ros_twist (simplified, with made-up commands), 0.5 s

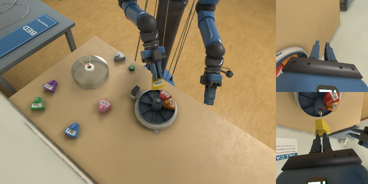R 448 73 1042, 54 48 -69, -67 75 0, 11. L 454 324 990, 77 22 -60, 57 19 80, 21. Base. Camera 932 110 1677, -51 -12 -85, -34 94 7

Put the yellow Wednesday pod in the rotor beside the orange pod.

right_twist: {linear: {x: 0.089, y: 0.169, z: 0.061}, angular: {x: 0.00, y: 0.01, z: 0.94}}
right_gripper: {position: 0.000}
left_twist: {linear: {x: 0.000, y: 0.000, z: 0.000}, angular: {x: 0.00, y: 0.00, z: 0.00}}
left_gripper: {position: 0.021}
cmd_vel: {linear: {x: 0.000, y: 0.000}, angular: {z: 0.000}}
